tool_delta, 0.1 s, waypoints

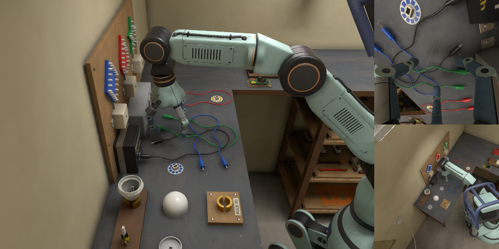R -38 546 716, 14 99 1, -57 7 82, 82, tips 0 -49 146, 43 25 147, -42 25 147. Base. Camera 1452, 0 60 80, 100 0 0

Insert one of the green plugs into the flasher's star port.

R499504492495506505473t500515489i487492489m513492488 B500500500
